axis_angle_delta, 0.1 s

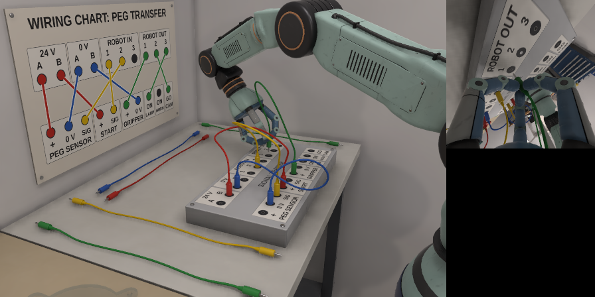R 374 -347 79, -62 19 -76, -76 7 65, 9, tips 0 -11 132, 12 6 132, -12 5 132. Base. Camera 139 612 436, 33 -87 -36, -94 -35 -1

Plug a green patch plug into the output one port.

position: 0.0 0.0 -0.1; rotation: -0.94 -0.35 0.00 0.5; gripper: 0.0; thumb: 0.0 0.0 0.0; index: -0.9 -0.1 -0.6; middle: 0.9 -0.2 -0.5
